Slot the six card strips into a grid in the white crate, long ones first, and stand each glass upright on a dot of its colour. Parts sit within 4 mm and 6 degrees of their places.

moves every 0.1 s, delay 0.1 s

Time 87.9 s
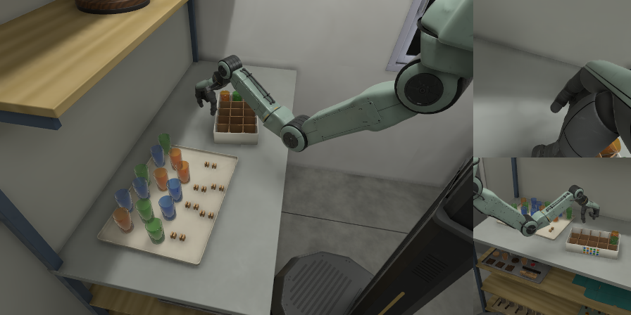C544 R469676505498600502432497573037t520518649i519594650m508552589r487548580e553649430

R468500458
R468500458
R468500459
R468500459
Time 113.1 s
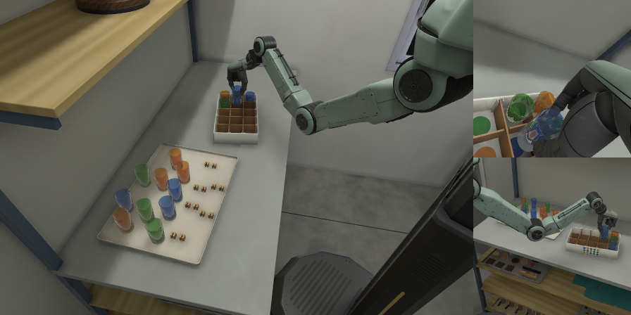C544 R504671535499600500431499573025t521525649i520585650m508554575r486552567e568645446

R500529500
R500519500
R500511499
R500505500
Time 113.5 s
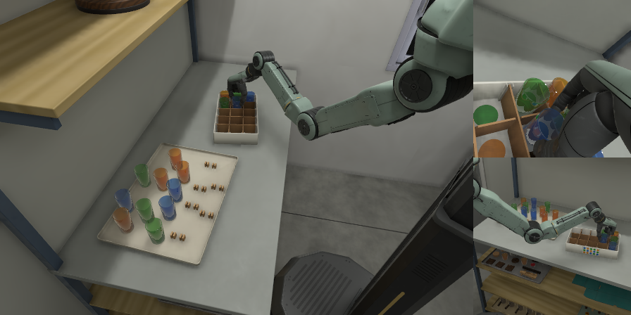C544 R504684535499600500431499573025t520525649i520585650m508554575r486552567e569648444

R500501500
hold
hold
Rt500509499i501491499
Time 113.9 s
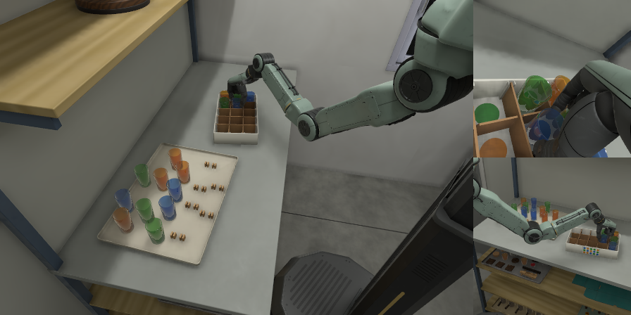C544 R504685535499600501431499573026t520525649i520585650m508554575r486552567e569649443

R500499500t500502500i500498500
Rt500499500i500501500
hold
Rt500499500i500501500
Ri500501500
Rt500496500i500504500
Rt500493500i500508500m500499505r500498504
Rt500495500m500499507r501497507
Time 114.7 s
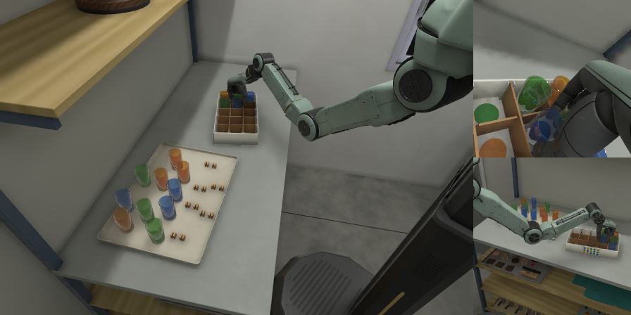C544 R504685535499600501431499573030t520522649i519588650m508554575r486552567e569649443

R499490498t500498500m500501509r501498509
R496478494m500500507
R486477482m499500507r500500505
R475486468r500499503
